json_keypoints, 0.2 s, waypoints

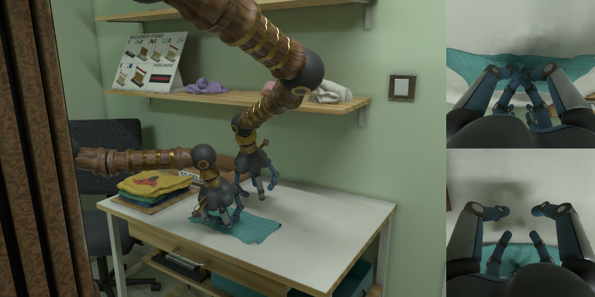R 762 -4 68, 31 0 -95, -67 -71 -22, 70, tips 0 -45 179, 44 0 179, 0 44 179, -44 0 179. L 576 -1 17, 39 0 -92, -65 71 -28, 4, tips 0 13 173, 11 -2 173, 0 -11 173, -7 2 171. Base. Camera -357 -725 617, 76 59 -28, 61 -79 -4
{"right": {"points": [725.4, -3.7, 182.5, 792.5, 27.9, 78.1, 732.3, -35.6, 58.7], "thumb": [0.0, -44.8, 178.8], "index": [44.4, 0.0, 178.9], "middle": [0.2, 44.4, 179.2], "ring": [-44.4, -0.1, 179.2]}, "left": {"points": [528.6, -1.1, 127.5, 567.7, 7.5, 13.7, 583.4, -9.8, 20.4], "thumb": [0.0, 13.4, 173.4], "index": [10.8, -1.7, 172.6], "middle": [-0.1, -10.5, 172.6], "ring": [-7.1, 1.6, 171.0]}, "base": [0.0, 0.0, 0.000]}

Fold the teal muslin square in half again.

{"right": {"points": [725.6, -3.7, 182.4, 792.6, 27.7, 78.0, 732.6, -35.6, 58.6], "thumb": [0.0, -44.4, 178.7], "index": [44.7, 0.0, 178.8], "middle": [0.2, 44.6, 179.2], "ring": [-44.6, -0.1, 179.2]}, "left": {"points": [530.7, -0.7, 128.7, 571.0, 6.3, 15.5, 584.0, -7.9, 21.0], "thumb": [0.0, 11.4, 172.4], "index": [4.8, 0.3, 169.6], "middle": [-0.1, -4.5, 169.6], "ring": [-5.1, -0.4, 170.0]}}
